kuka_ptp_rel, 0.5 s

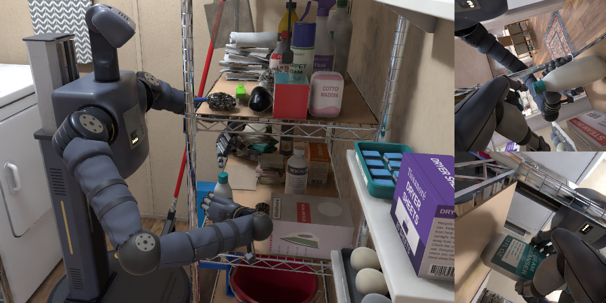R joints 50 39 -67 86 -41 89 2, 398 -48 710, -9 97 -24, -100 -9 0, 64, tips 15 7 124, 21 87 125, 4 85 125, -13 83 122, -28 82 109. L joints 50 46 -50 121 110 -51 -113, 435 6 840, 54 -72 -44, 80 60 0, 72, tips 15 12 123, 15 -106 124, 6 -43 74, -10 -40 66, -22 -39 59. Torso joints 484. Camera 551 -1037 1347, -13 90 -41, 99 15 1

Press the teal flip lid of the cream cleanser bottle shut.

R: PTP_REL {A1 0.17, A2 0.63, A3 0.23, A4 -0.40, A5 0.36, A6 0.94, A7 -0.35}
R: GRIP(89.0)
R: SET_thumb({thumb_x 0.8, thumb_y -17.0, thumb_z 0.1})
R: SET_index({index_x -0.7, index_y 13.2, index_z 1.0})
R: SET_middle({middle_x 0.8, middle_y 16.0, middle_z 0.1})
R: SET_ring({ring_x -0.1, ring_y 20.0, ring_z 0.1})
R: SET_little({little_x 0.0, little_y 16.9, little_z -4.0})
L: PTP_REL {A1 -3.04, A2 6.71, A3 5.02, A4 -1.90, A5 9.30, A6 -4.17, A7 -8.82}
